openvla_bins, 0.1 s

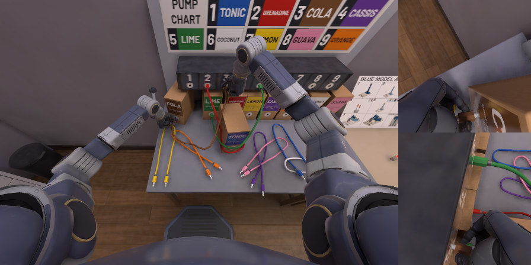R 126 -215 652, -58 -2 81, 71 48 52, 4, tips 14 33 124, 16 59 125, 7 45 63, -10 43 56, -22 41 51. L -140 -72 775, 70 9 71, 70 -29 -66, 3, tips 11 -35 123, 16 -60 126, 7 -45 63, -10 -43 56, -22 -42 51. Base. Head 0 55. Camera 1447, 0 -57 -82

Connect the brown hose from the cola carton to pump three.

128 128 128 128 128 128 0 128 128 128 128 129 128 128 128 128 128 128 128 128 128 128 129 126 130 127 128 128 0 128 128 128 128 128 128 128 128 128 128 128 128 128 128 128 128 128 128 128 128
